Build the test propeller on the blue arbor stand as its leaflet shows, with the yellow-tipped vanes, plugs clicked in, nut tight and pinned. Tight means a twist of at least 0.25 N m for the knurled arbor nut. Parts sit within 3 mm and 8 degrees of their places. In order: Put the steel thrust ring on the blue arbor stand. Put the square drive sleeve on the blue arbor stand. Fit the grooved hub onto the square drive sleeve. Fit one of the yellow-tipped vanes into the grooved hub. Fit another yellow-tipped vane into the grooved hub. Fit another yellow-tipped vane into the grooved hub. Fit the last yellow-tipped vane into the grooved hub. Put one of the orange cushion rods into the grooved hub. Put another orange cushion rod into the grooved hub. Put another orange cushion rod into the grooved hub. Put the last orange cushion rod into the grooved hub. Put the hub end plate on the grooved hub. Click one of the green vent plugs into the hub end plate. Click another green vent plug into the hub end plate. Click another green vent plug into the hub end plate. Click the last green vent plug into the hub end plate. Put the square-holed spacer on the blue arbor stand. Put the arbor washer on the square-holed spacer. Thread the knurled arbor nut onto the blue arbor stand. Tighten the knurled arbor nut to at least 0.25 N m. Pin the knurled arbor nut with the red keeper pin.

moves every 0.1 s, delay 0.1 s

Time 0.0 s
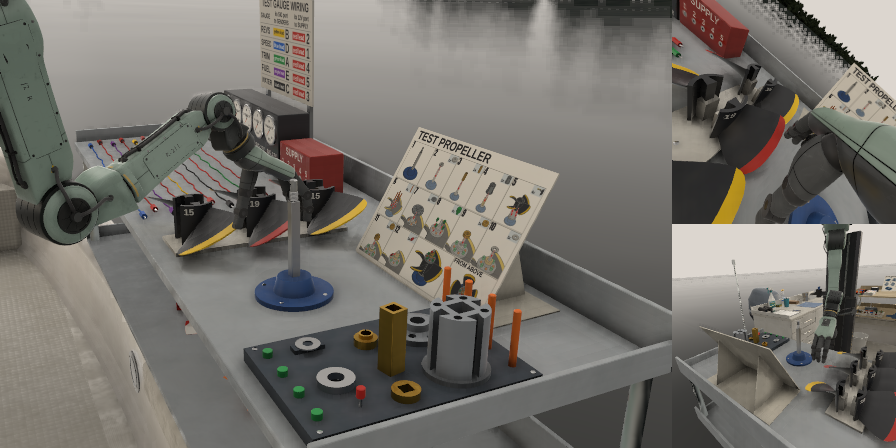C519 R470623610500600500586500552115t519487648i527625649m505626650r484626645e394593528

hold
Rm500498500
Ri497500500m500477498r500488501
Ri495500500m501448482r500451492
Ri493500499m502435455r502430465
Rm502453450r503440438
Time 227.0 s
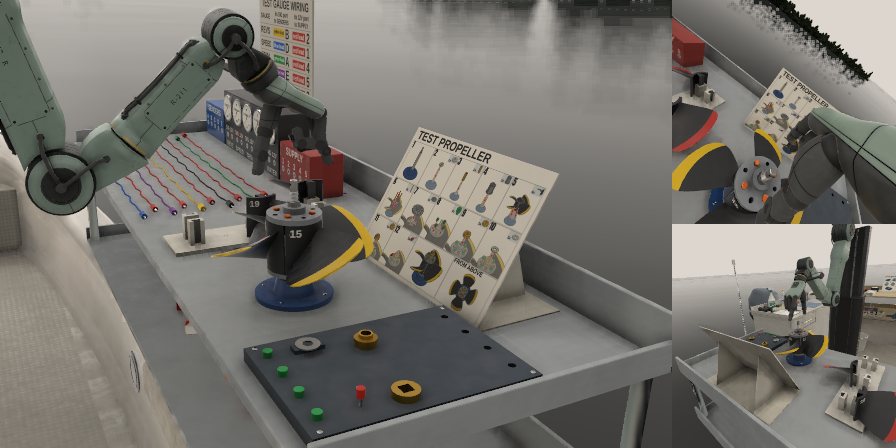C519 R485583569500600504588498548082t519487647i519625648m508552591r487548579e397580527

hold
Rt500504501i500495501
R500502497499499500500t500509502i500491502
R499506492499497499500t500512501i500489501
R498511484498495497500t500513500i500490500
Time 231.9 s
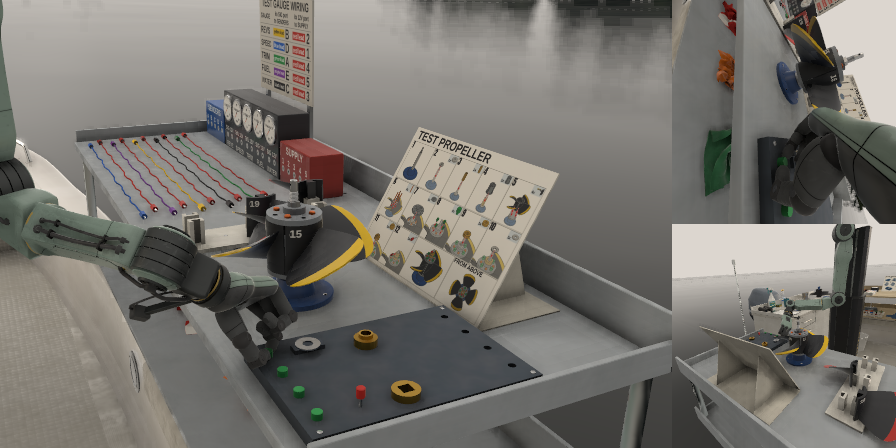C519 R481642501549587491529493596006t522536628i524570630m508552590r487548580e374584517

R500500500t501505499
R500498500t501505499i501496498m500500496r500500496
R500495500t500503499i500497499m500500496r500500497
R500490500t500501500i500498500m500500496r500500497
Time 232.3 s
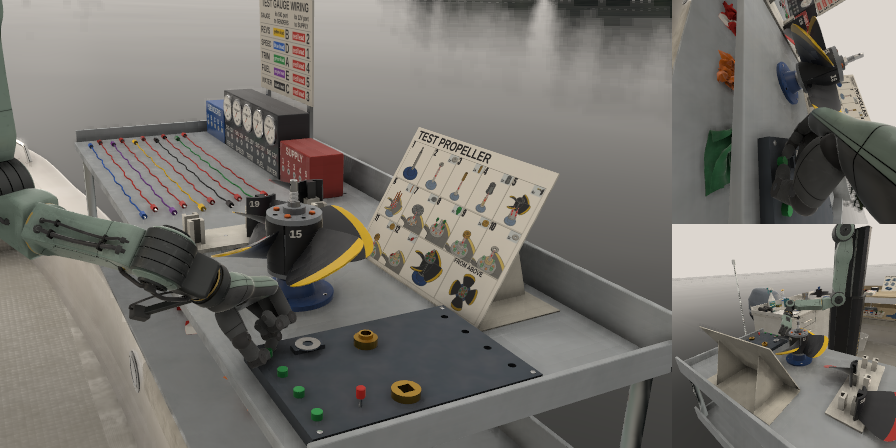C519 R481642501549587491529493596003t522539628i525569630m508552586r487548576e374584517

R500484500m500500496r500501497
R499476501m500501498
R497468505501502501500r500501499
R492462514502506502500t500503499
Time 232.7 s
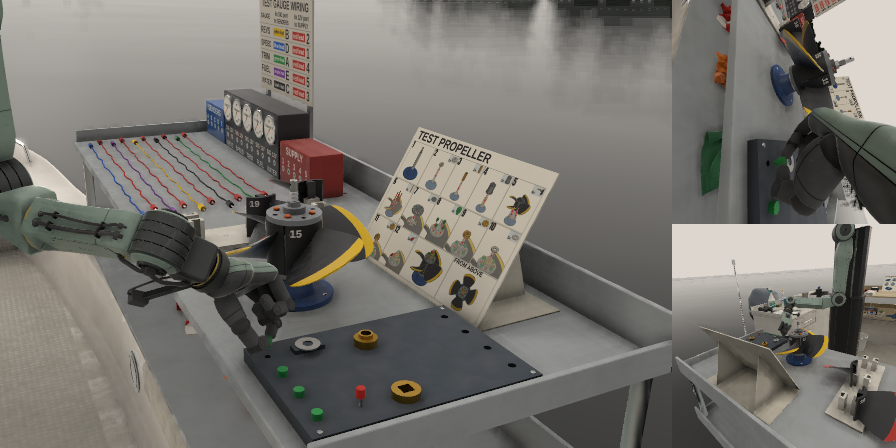C519 R480635501549587491529493595004t522538629i525569630m508552581r487549572e373584518

R487458522502508504500i500497499
R484457526502510505500m500501499r500501499
R483458528503511506500t501504498i501496498m500501497r500501498
R484459530503511505500r500501497
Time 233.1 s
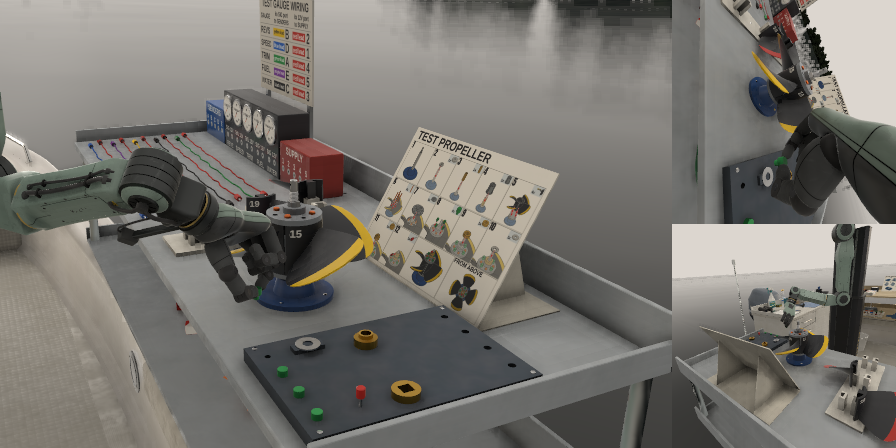C519 R475617509543589488540493591004t522538629i524569631m508553581r487550572e366583521

R485462531502511504500t501505498i501496498m500500497
R488470533501511503500r500501498
R491477534501510502500t501505498i501495498m500500498
R494484533500509500500
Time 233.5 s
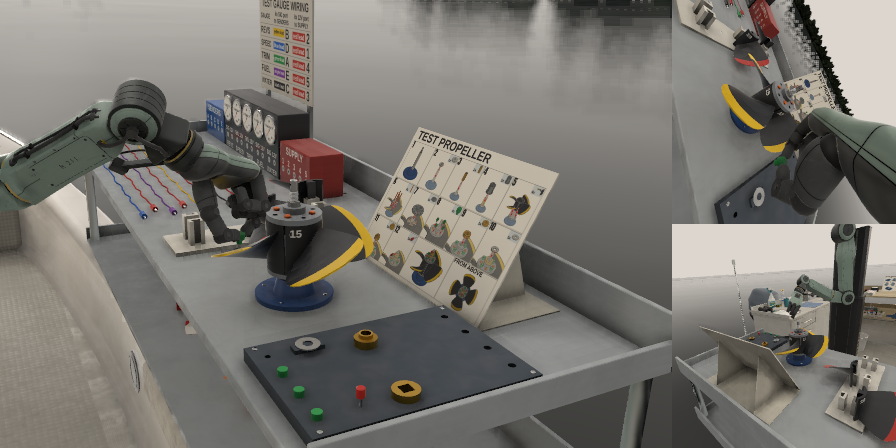C519 R468601522535592483556494583003t522539628i525569630m508553577r487551569e358582522

R497491531500507499500
R498495530500506498500
R499496530499506498500
R500498530498506498500r500500499
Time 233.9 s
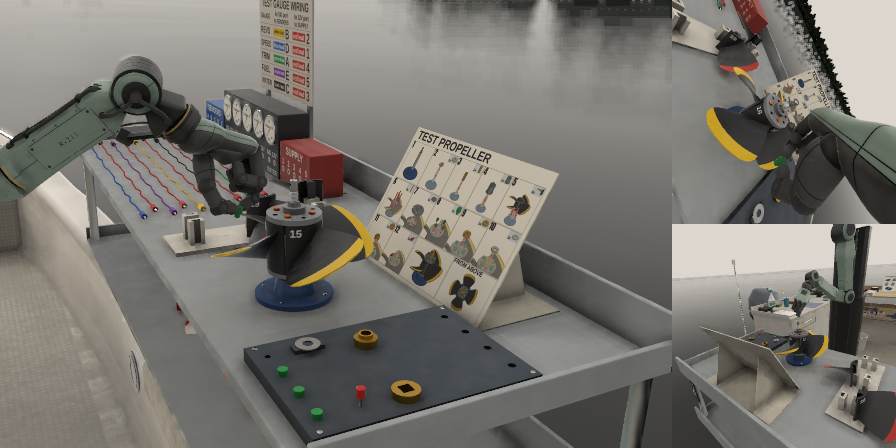C519 R466596536533592478566494575003t522539628i525569630m508554576r487552568e354582517

R500499531498506497500i500495498
R500500531498506497500
R502500531499506497500
R504501533498507498500
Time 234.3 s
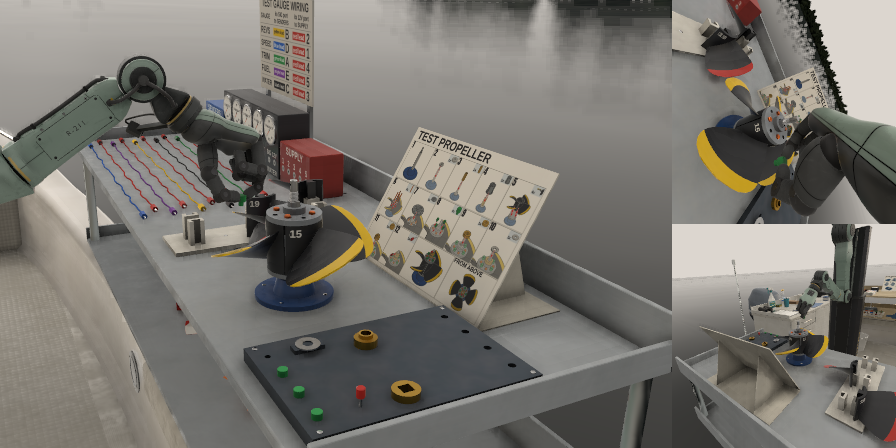C519 R466595549534590471573495568003t522539628i524569631m508554576r487551567e357582512

R505501535498507498500
R511500538498508497500
R523500539498510497500
R531504535499511499500
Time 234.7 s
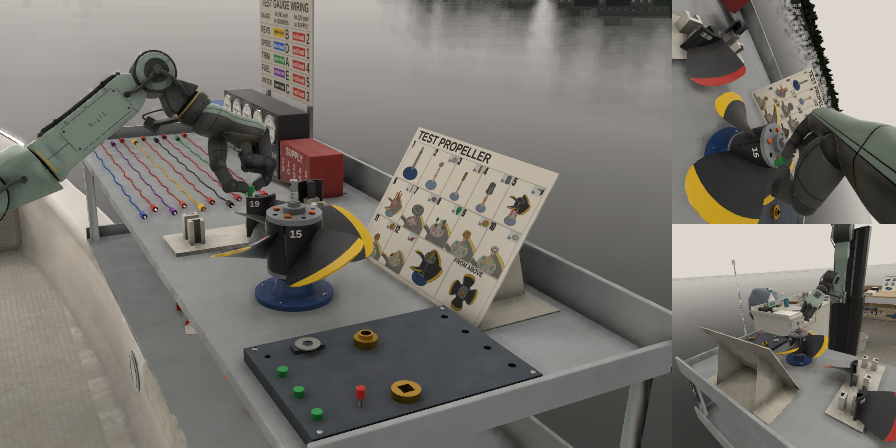C519 R469595564533587464580494559003t522539628i524569631m508554576r487551567e368583515

R532512526500509500500
R525517515500506500500
R512516504
R502511499
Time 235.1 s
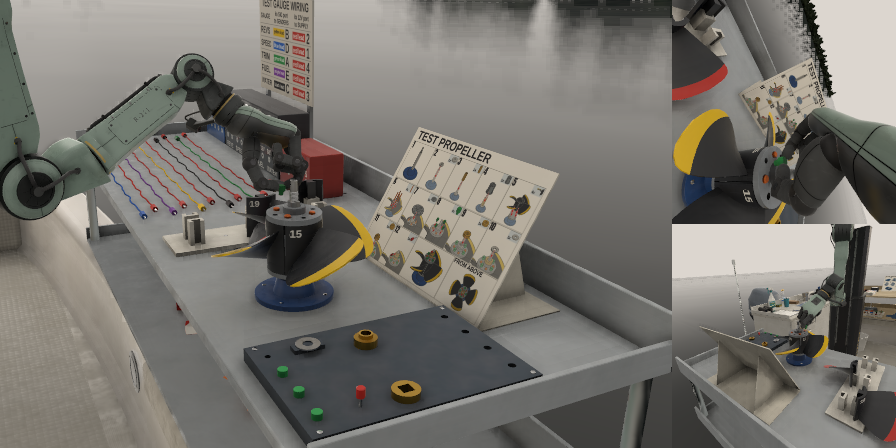C519 R482600576528586458588494547003t522539628i524569631m508554576r487551567e382583528

R499506498t501504499i501496498
Rt500503500i500497499m500500501r500500501
Rt500502500i500498499m500500503r500499503
Rm500499504r500499504
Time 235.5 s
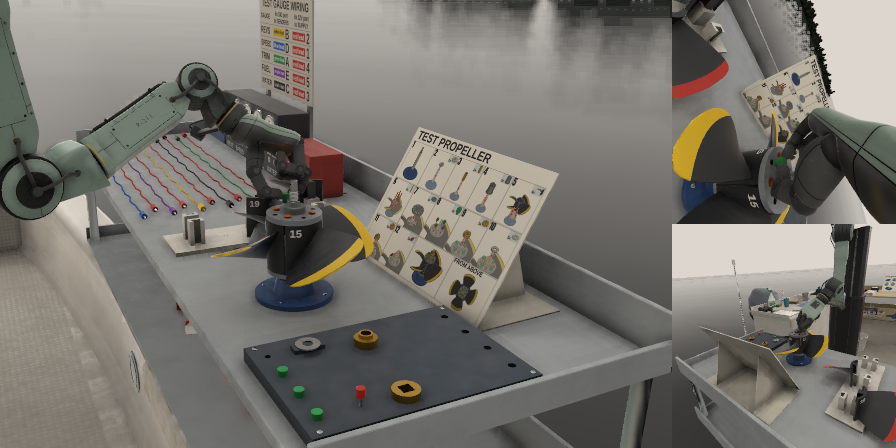C519 R482603576529586458588493547004t522539629i524569631m508554576r487551567e382583527

hold
Rm500500503r500499502
hold
hold
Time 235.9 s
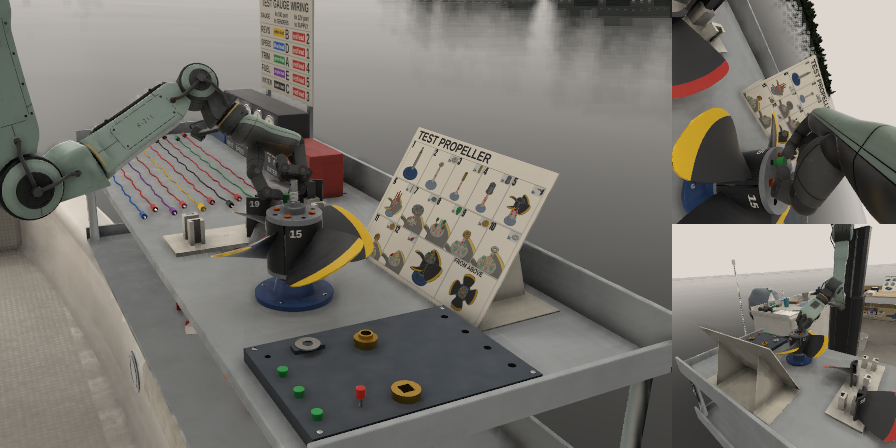C519 R482603576529586459588493547004t522538629i524569631m508553580r487550571e382583527

R500502501501500501500
R500503501502500502500
R500503500
R500503499
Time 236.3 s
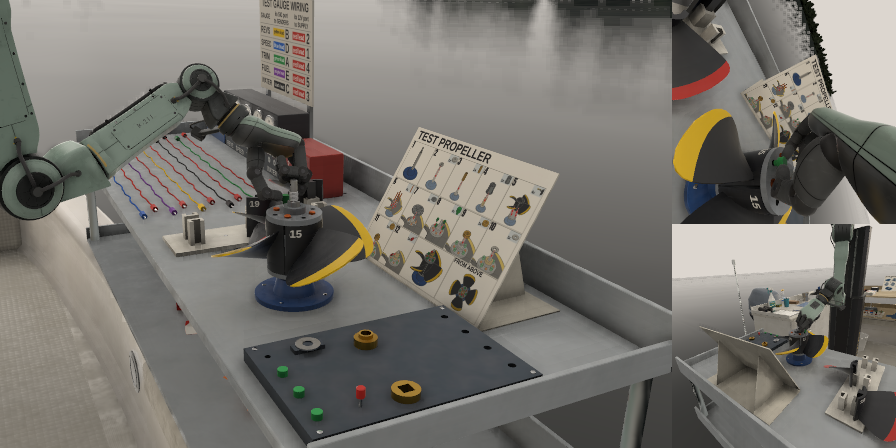C519 R482604576528587460588494547004t522538629i524569631m508553581r487550572e382583527

hold
R500501500
hold
hold
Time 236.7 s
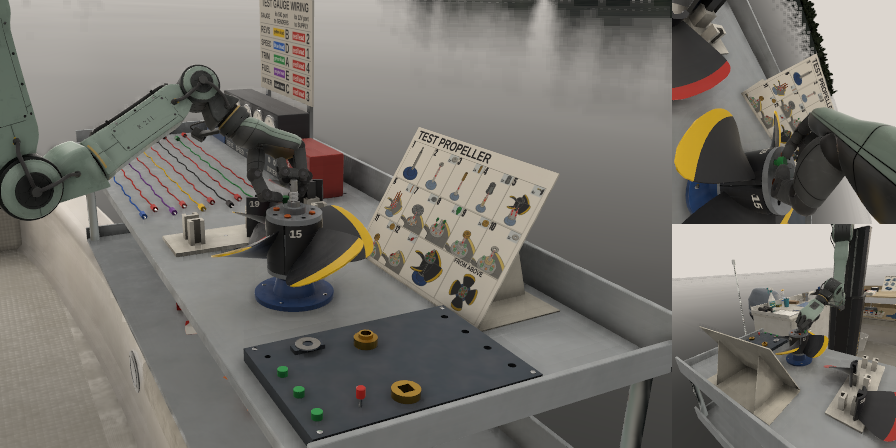C519 R482604576527588460588494547004t522538629i524569631m508553581r487550572e382583527

hold
R500503500501500499500t501506498i501495498r500500501
R500505500t501509496i501492496m500500499r500501500
R500507499501500498500t502512495i502489495m500500497r500501498
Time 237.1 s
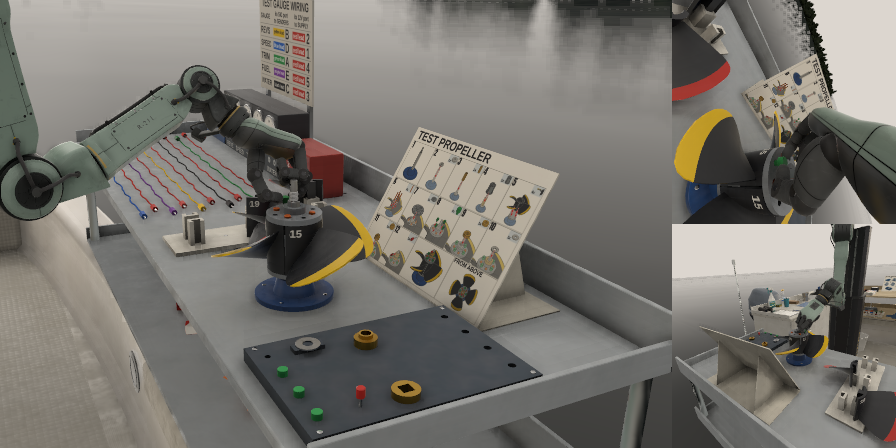C519 R482605576528588461588493547003t522539629i524569631m508553581r487550572e381583526

R500509498501500497500t502513494i502487493r500501497
R500509498502500497500t503515494i503486493m500500497r500501497
R500510498501500498500t503517493i503484492m500501497
R500509498500500499500t504518492i503483491r500501498
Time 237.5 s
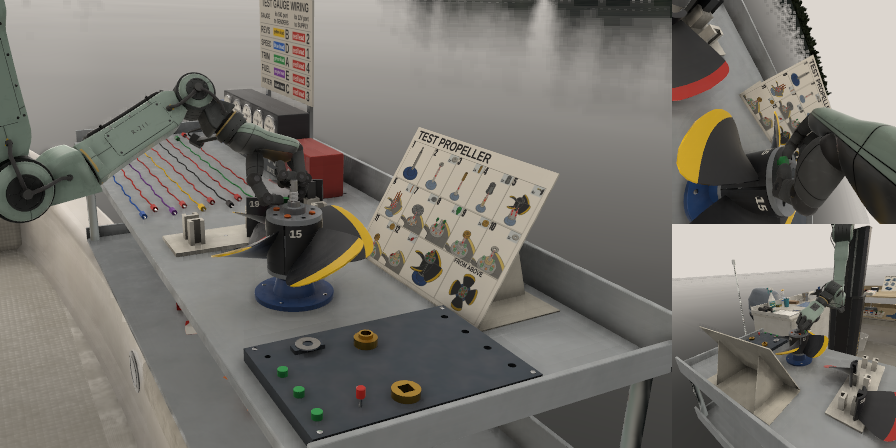C519 R482606576531587463588488547001t521540627i525568629m508553578r487551569e379583524

Rt505519491i502481489
hold
hold
R500506498500500499500
